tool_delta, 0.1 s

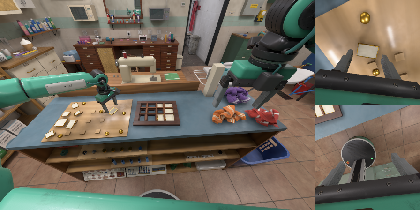R 239 216 233, 0 100 0, 100 0 -6, 110. L -299 479 484, 1 100 0, -46 0 -89, 66. Base. Camera 530, 0 69 72, 100 0 0

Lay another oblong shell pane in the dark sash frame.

R500500500500500500500 L500500511 B500500500
